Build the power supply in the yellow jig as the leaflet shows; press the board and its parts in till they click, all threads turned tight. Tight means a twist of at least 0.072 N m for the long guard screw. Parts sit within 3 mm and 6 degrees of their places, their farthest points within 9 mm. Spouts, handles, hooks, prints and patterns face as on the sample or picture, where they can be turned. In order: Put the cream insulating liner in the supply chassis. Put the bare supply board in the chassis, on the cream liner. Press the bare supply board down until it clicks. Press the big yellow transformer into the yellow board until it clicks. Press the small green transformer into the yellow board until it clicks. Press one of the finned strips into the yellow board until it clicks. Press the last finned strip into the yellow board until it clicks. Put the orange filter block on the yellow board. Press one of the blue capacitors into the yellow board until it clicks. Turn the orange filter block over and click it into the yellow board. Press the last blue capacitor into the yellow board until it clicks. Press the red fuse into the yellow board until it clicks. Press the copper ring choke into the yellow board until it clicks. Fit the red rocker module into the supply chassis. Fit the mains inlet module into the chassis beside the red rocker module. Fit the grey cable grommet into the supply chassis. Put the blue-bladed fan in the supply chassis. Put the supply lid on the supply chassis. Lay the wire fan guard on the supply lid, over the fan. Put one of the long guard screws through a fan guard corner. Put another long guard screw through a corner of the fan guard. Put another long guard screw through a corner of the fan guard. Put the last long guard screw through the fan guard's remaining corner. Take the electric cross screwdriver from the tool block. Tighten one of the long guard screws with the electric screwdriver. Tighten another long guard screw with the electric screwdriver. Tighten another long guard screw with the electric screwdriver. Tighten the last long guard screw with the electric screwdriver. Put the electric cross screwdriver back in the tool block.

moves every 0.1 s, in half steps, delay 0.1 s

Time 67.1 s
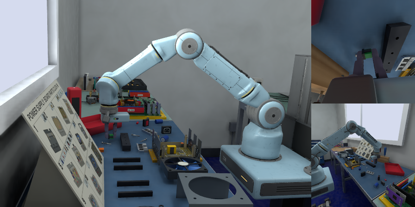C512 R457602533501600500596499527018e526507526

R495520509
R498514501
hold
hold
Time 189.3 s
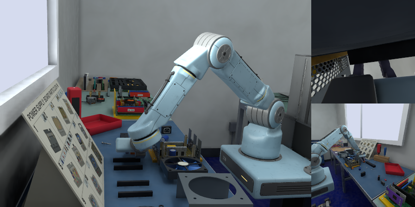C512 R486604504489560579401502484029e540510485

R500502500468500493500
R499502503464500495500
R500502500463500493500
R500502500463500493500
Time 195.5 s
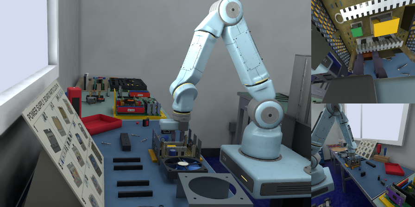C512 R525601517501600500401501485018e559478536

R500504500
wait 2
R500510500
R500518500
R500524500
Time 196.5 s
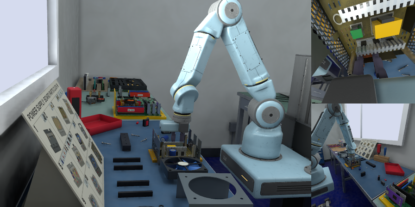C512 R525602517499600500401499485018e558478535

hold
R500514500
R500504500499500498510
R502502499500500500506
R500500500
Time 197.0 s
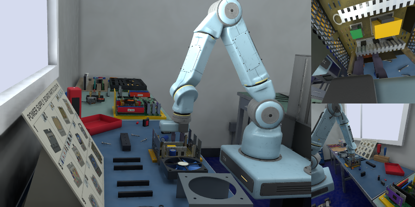C512 R525602517500600499401500485020e558479535

hold
hold
hold
R503500501
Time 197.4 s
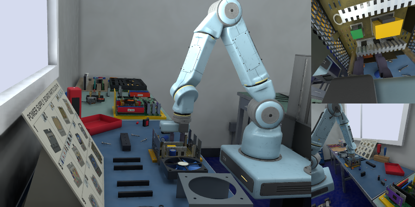C512 R525602517500600500401500485025e558479535

R503498501
R503486501
R500472500
R500458500
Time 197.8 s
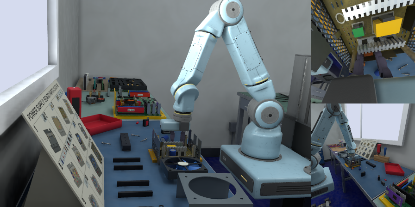C512 R525600517500600500401500485025e559478536

R500450500
R501444502500508500500
R499446503502514499505
R497466504502514499500
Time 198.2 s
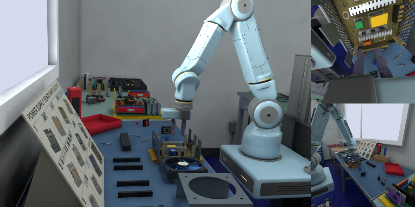C512 R525589517499600500401499489025e569473537

R496486502502512499500
R497496504502512499500
R497496504502516499500
R496496506504524498500
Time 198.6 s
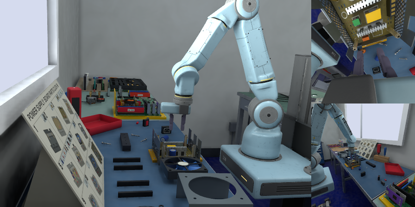C512 R525586518500600501400500498030e573472537

R495496507505532497500
R495498507505536497500
R494500510504536500500
R494502510504536500500
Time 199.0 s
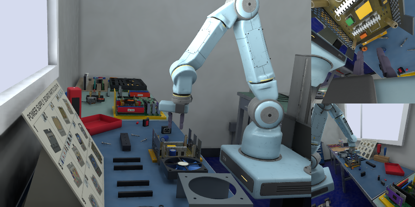C512 R524585519502600505403501522030e573472536

R495502509506538499500
R495500507506538499500
R493500508507538501500
R494500510507536501500
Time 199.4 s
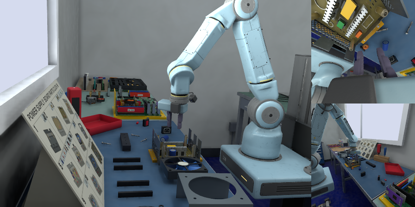C512 R523585521504600508413500549030e571472534

R494502510507538501500
R495500509507538501500
R495500509507536501500
R494500510508536503500
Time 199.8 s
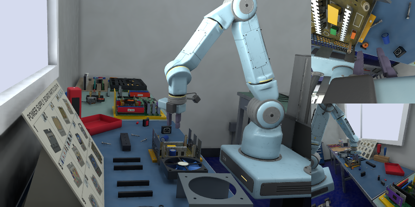C512 R521585523507599512430496571030e570473533

R493500508508536503500
R493500508506536504500
R494502510506538504500
R495502509508536503500
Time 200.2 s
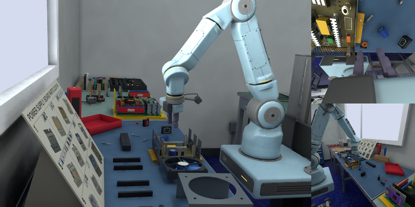C512 R520585525508598515452490587030e569473531

R495500509508536503500
R494500510509536505500
R494500510509536505500
R493500508509538505500
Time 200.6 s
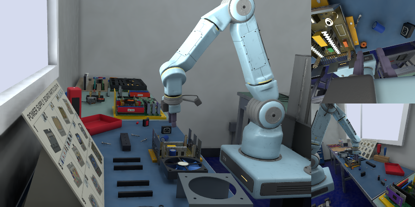C512 R519585527510598520478483596030e567474529

R495500507509536505500
R494502510510536506500
R494502510510536506500
R495500509510536506500
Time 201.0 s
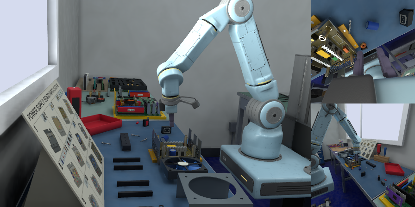C512 R517585529512596523506476597030e565475527

R495500507510536506500
R493500508508536507500
R494500510508536507500
R495500509510536506500
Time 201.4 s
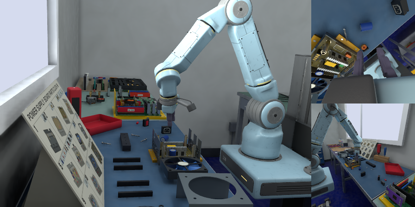C512 R516585531514595526533470589030e564476525

R495500509511536508500
R494500510511534508500
R494500510511534508500
R493500508512536510500
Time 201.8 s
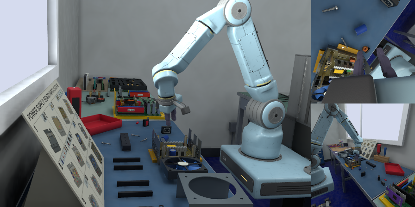C512 R515585533516594530557466575030e562477523

R493500508512536510500
R494500510512534510500
R494500510512534510500
R495500509512534510500
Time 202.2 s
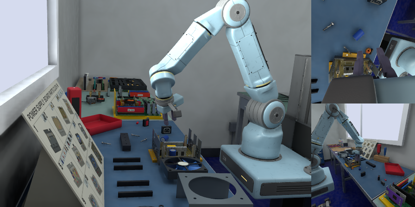C512 R514585535518592534577465553030e561478520

R495500509512534510500
R494500510512534510500
R494500510512534512500
R494500510512534512500
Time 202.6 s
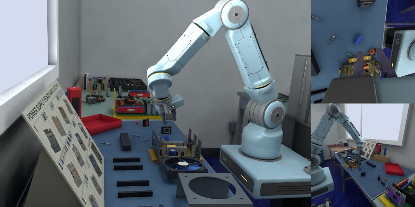C512 R513585537520590537590468528030e559480517

R495500507512534512500
R495500507512534512500
R495500509513532514500
R494500510511532514500
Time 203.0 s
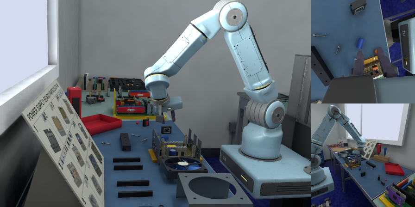C512 R511585539522589541597475501030e557482514

R494500510513534514500
R494500510513534514500
R493500508513532514500
R495500509513530514500
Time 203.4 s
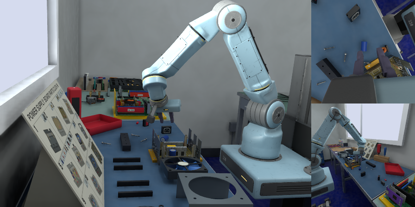C512 R510585541524587544596486475030e556483511

R495500507512528512500
R496500506510524511500
R495500504506516508500
R499500503504508505500
